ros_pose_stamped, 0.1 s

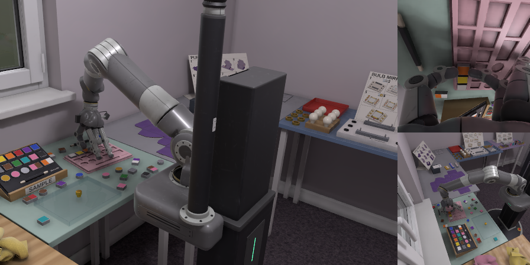R 681 -129 20, -4 18 -98, -99 10 6, 19, tips 0 -23 158, 30 118 163, 0 19 160, -30 118 162. Base. Camera -504 877 756, 50 -78 -39, -83 -56 7
pose: {position: {x: 0.6809, y: -0.1287, z: 0.0198}, orientation: {x: -0.667, y: 0.739, z: 0.080, w: 0.045}}
gripper: {position: 0.0193}
thumb: {thumb_x: 0.0000, thumb_y: -0.0233, thumb_z: 0.1579}
index: {index_x: 0.0303, index_y: 0.1177, index_z: 0.1631}
middle: {middle_x: 0.0000, middle_y: 0.0193, middle_z: 0.1603}
ring: {ring_x: -0.0303, ring_y: 0.1179, ring_z: 0.1624}
base: {forward: 0.0000, left: 0.0000, turn_left: 0.000}

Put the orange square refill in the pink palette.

pose: {position: {x: 0.6808, y: -0.1290, z: 0.0198}, orientation: {x: -0.667, y: 0.739, z: 0.079, w: 0.045}}
gripper: {position: 0.0201}
thumb: {thumb_x: 0.0000, thumb_y: -0.0243, thumb_z: 0.1579}
index: {index_x: 0.0303, index_y: 0.1187, index_z: 0.1631}
middle: {middle_x: 0.0000, middle_y: 0.0203, middle_z: 0.1603}
ring: {ring_x: -0.0303, ring_y: 0.1178, ring_z: 0.1625}
base: {forward: -0.0001, left: 0.0000, turn_left: 0.000}
